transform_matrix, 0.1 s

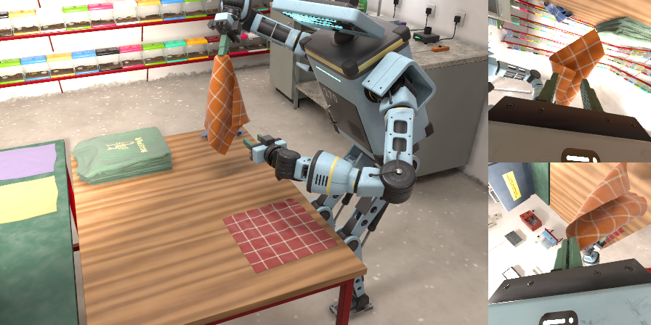R 534 -58 1247, 43 60 -68, -58 -39 -71, 3. L 492 104 996, 13 -99 -6, 99 13 -1, 43. Base. Camera 988 1351 1693, -30 -81 -50, -93 36 -2
right matrix: 0.689 -0.581 0.433 0.534 -0.703 -0.389 0.595 -0.058 -0.178 -0.714 -0.677 1.247; gripper: 0.003
left matrix: -0.016 0.992 0.127 0.492 0.061 0.128 -0.990 0.104 -0.998 -0.008 -0.063 0.996; gripper: 0.043
base: 0.000 0.000 0.000

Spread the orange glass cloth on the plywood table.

right matrix: 0.736 -0.553 0.391 0.533 -0.654 -0.428 0.624 -0.059 -0.178 -0.714 -0.677 1.248; gripper: 0.004
left matrix: -0.013 0.993 0.115 0.493 0.040 0.115 -0.993 0.097 -0.999 -0.008 -0.042 0.998
